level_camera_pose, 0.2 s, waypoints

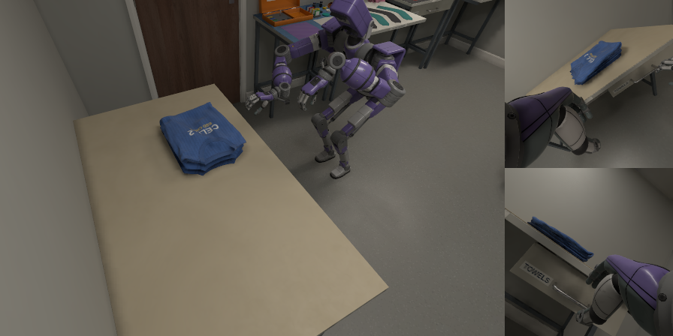R 17 951 1336, -64 69 -35, -60 -73 -33, 53, tips 15 13 125, 21 81 126, 4 81 125, -13 81 122. L 263 764 1127, 0 100 -1, 88 0 48, 41, tips 15 -19 124, 21 -74 125, 4 -75 125, -13 -75 122. Base. Camera 1697, 1 73 69, 100 -2 0
R504738584436569465440427467053t500500500i500500500m500500500r500500500 L566691532500600499588500548041t500500500i500500500m500500500r500500500 B500500500

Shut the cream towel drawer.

R509735586440573467436431465063t500493500i500507500m500507500r500507500
